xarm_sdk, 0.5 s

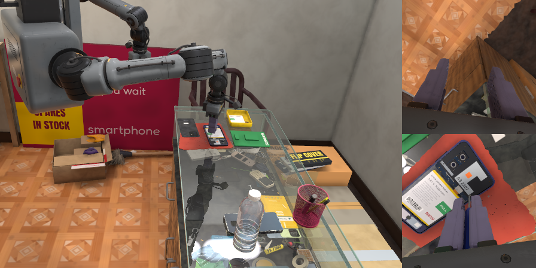R 547 -258 1019, 0 0 -100, -77 -64 0, 9. L 475 252 1061, 0 -1 -100, 100 0 0, 50. Base. Camera -258 -1244 1723, 52 69 -50, 82 -56 9
right.set_servo_cartesian([546.8, -257.9, 1019.1, -179.8, -0.1, -50.0])
right.set_gripper_position(81)
left.set_servo_cartesian([474.6, 252.3, 1061.2, 180.0, 0.4, 90.1])
left.set_gripper_position(453)
base.move(0.0, 0.0, 0.0)

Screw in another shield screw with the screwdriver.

right.set_servo_cartesian([543.7, -257.8, 1017.1, -180.0, 0.1, -118.3])
right.set_gripper_position(0)
left.set_servo_cartesian([474.2, 252.6, 1061.3, 180.0, 0.4, 90.1])
